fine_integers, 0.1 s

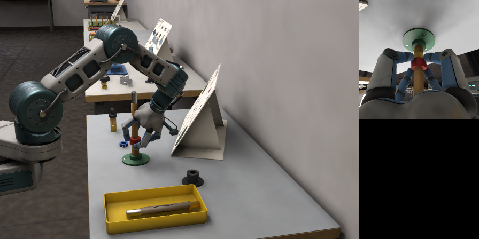R 503 106 81, -34 44 -83, -92 4 39, 41, tips 0 -30 157, 28 0 157, 0 30 156, -30 0 157. Base. Camera 106 -1155 642, 38 86 -35, 91 -40 1
50258,10563,8114,-19644,22344,8904,4103,0,-3026,15676,2827,0,15655,0,2977,15641,-3040,0,15696,0,0,0

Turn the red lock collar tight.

50181,10466,8086,-16419,24129,8461,2234,0,-1107,14667,-130,0,13999,0,-121,13942,345,0,13853,1,3,0
